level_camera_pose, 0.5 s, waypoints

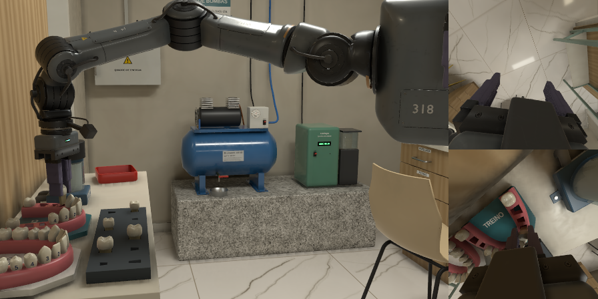R -358 259 992, 0 100 0, 24 0 97, 21. L 345 14 606, 0 100 0, -91 0 41, 94. Base. Camera 333, 0 17 99, 100 0 0
R411565498500600500524500597021 L586503401500600500409500541094 B500500500

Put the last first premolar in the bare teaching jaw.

R410571498500600500524500597011
